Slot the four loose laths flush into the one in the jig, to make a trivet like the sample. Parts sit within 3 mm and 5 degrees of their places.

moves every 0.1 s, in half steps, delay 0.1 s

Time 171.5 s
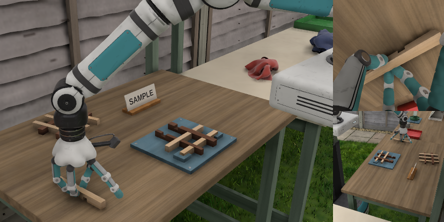C525 R448653457500600500440500420012t500485645i607465634m506511645r493511645l393465634e528528465

R505466504501502502500i494502505m493485490r508486490l506502505
R510452510501506502500t500520487i494502504l506502505
R521444525500514500500i494502504l506502504
R536446545499526498500i494502504m494484490r507485490l503501502
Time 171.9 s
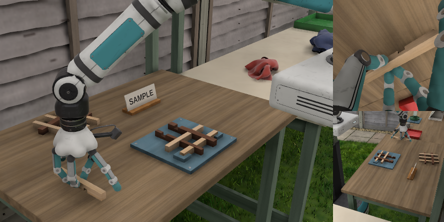C525 R450643461500600500434500425011t500485645i599468640m506511645r493511645l401468640e531519466

R553460568500540500500i493502504
R569476586500552500500i493502504l503501502
R577488597500558500500
R578494602500560500500i495502502
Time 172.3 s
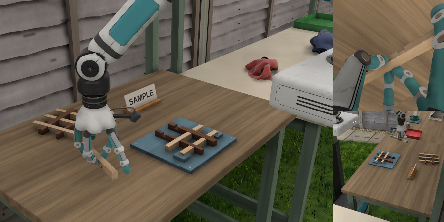C525 R463639477499600500413499451011t500485645i593470643m507511645r493511645l402468641e537504475

R576498600499560498500
R578498599499560498500
R578498599502560499500m495484491r506484490
R579498601502560499500
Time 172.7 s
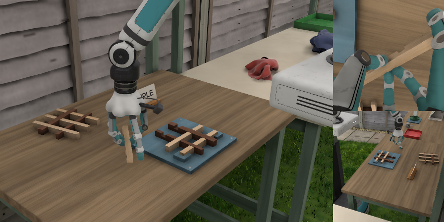C525 R482639501500600500400500501012t500485645i589471645m507511645r493511645l404469642e543496487

R579498601500560500500
R578498602500560500500
R574502597502558499500m495483490r505484490
R571510589502554499500
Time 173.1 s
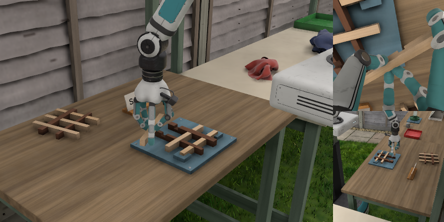C525 R498639523499600500410500544012t500485645i589471645m507511645r493511645l404469642e550492499

R560514575502546499500
R544516557500534500500
R527514533500520500500
R512510513t500521486m496483490r504484490
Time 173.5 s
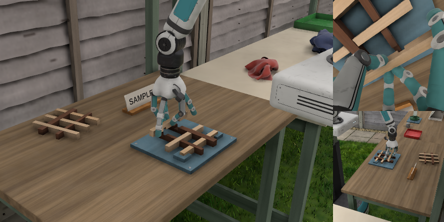C525 R506643533499600499422500562012t500485645i589471645m507511645r493511645l404469642e553493507

R505506504502502499500
hold
hold
hold
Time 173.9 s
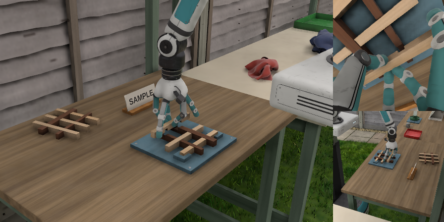C525 R506644533500600500422500563012t500485645i589471645m507511645r493511645l404469642e553494508

R503500500
R503504500498500501500m497482490r503483490
R504508502497500500500
R504510502
R503510500
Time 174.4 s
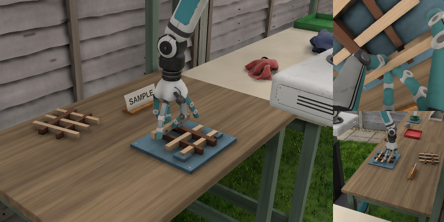C525 R506646533500600499422501563012t500485645i589471645m507511645r492511645l404469642e552495509

R503508498
R503508498
R503508500
R503508500
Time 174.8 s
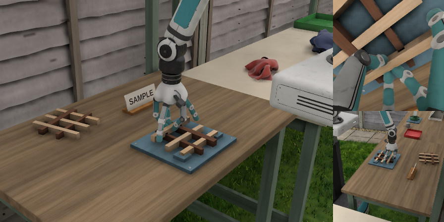C525 R506648533500600499422501563012t500485645i589471645m507511645r492511645l404469642e551497509

R503508500m498482491r502484491
R502508499
R502508499
R502506499
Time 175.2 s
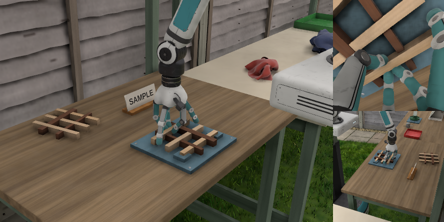C525 R506650533501600499422501563012t500485645i589471645m507511646r492511645l404469642e550498509

hold
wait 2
Rt500520487m497484491r503485492
Rt500510494m498492496r501493496
Rt500499500m500499500r500499500
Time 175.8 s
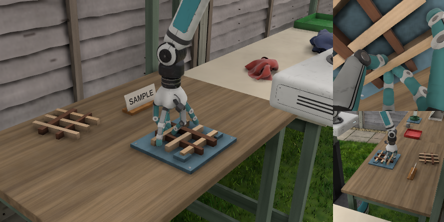C525 R506651533500600499422501563012t500484646i589471645m507511646r492511645l404469642e550499510

Rm501500500r499500500
Rm501501500r499501500
Rt500500499
Rt500499500i502499499m502502500r499502500l499500499
Rt500497500m503503500r497503500
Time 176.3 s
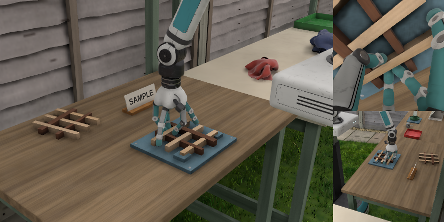C525 R506651533500600499422501563018t500482646i590471644m509513646r491513645l404469642e550499510

hold
Ri505499498m503503500l496499498
Ri511497494r499502500l491497494
R503492500i513496492m502502501r499502501l490496492
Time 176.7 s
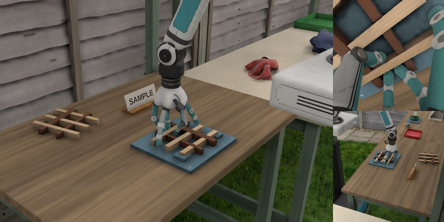C525 R506650533500600499422501563024t500479646i597469641m512516646r489516645l397467638e550499510

R503480500t500499501i513496491r499502501l494498495
R503460500i510496492l496499497
R504442499i508497494l495499496
R504428499i505498496l496499496
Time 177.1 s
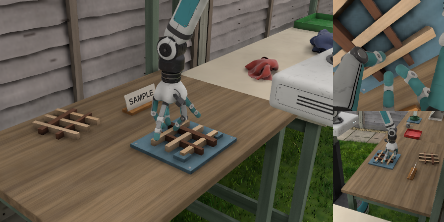C525 R506643533500600499422501563027t500478647i609465632m512517647r488517646l394466635e553493508

R503420500i504499497l496499497
R503422500l496498497
R503426500l497499497
R502440499l496498496
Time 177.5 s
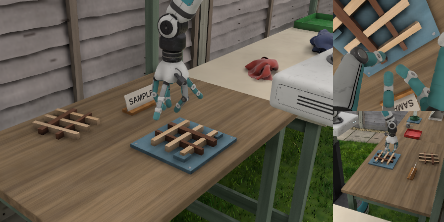C525 R506625533500600499422501563027t500478647i613463629m512517647r488517646l391465632e561483503

R502458499l496499496
R503476500l497499497
hold
hold
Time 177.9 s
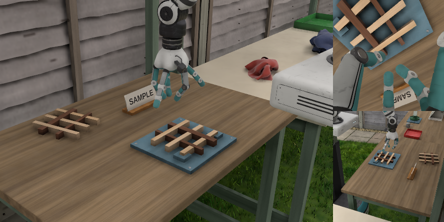C525 R506621533500600499422501563027t500478647i613463629m512517647r488517646l388464629e564480502

hold
hold
hold
hold
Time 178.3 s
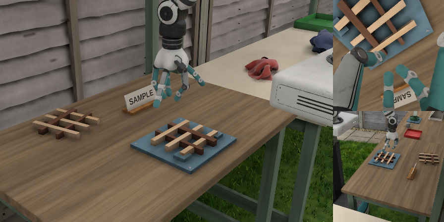C525 R506621533500600499422501563027t500478647i613463629m512517647r488517646l387464629e564480502

hold
hold
hold
hold
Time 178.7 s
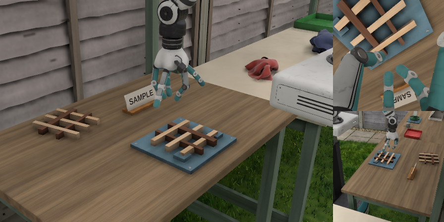C525 R506621533500600499422501563027t500478647i613463629m512517647r488517646l387464629e564480502

done
